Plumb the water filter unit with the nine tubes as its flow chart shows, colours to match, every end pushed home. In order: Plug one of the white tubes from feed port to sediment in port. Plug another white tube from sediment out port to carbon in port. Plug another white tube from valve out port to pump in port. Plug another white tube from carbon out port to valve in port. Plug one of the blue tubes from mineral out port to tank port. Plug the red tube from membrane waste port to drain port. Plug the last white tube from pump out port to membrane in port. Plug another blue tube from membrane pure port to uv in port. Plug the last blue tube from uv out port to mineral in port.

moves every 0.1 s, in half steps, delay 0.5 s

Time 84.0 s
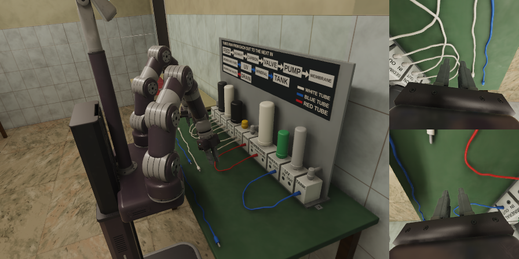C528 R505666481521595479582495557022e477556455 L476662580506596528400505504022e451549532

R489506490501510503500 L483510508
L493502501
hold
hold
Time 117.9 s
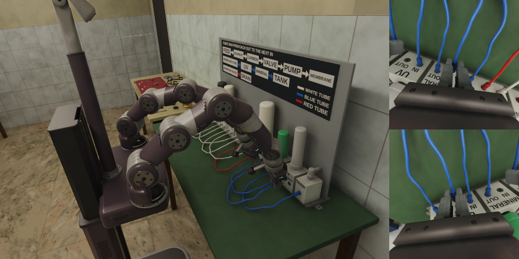C528 R568674445521594526471480594013e509570420 L557674476534594494462520590012e481579486

hold
R506498501501500498500 L502496505500498500500
R513496500500500496500 L506496512
R515496501 L510498511
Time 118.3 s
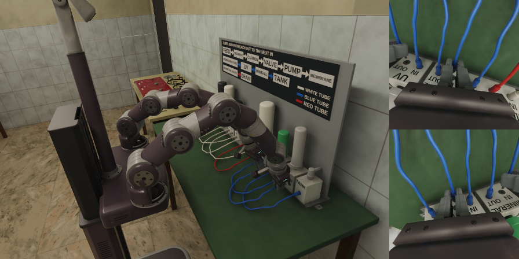C528 R570677446520594529467479592013e511573420 L560677476535593491466521592012e483583487

R513498504 L512500508
R513498506 L514498507501500498500
R512498508 L513498506
R516496508 L514498507
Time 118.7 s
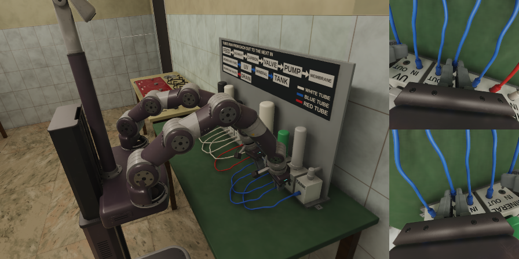C528 R571677446521593529467479592013e511574420 L560677476534593491467521592012e483583487

R516498508 L516496508
R524496509 L523496511
R532496513 L530496512
R532496513 L530496512
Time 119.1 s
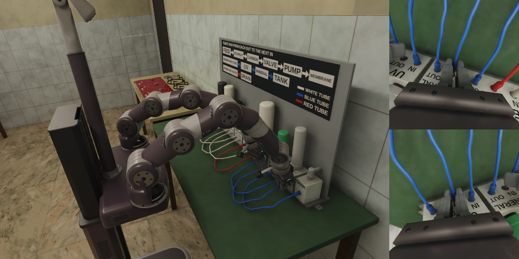C528 R575677447522593529467479592013e513575420 L563677478535593492466520592012e485586488

R536496513 L534496512
R540496514 L538496514
R541496515 L540496514
hold
